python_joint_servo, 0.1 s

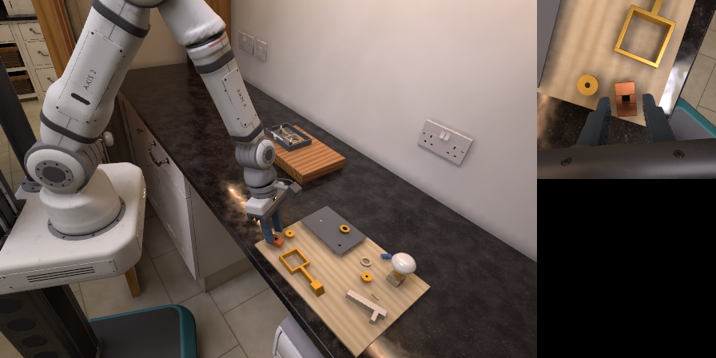R joints 9 27 131 -48 13 81, 493 -105 48, 21 -20 -96, -70 -71 0, 34. Torso joints 578. Base. Camera 306 -626 631, 24 76 -60, 97 -25 7
arm.servo_j([0.154, 0.464, 2.280, -0.830, 0.230, 1.418])
arm.gripper.move(0.034)
torso.move(0.578)
base.move(0.000, 0.000, 0.000)

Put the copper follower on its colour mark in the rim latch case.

arm.servo_j([0.158, 0.502, 2.270, -0.941, 0.210, 1.526])
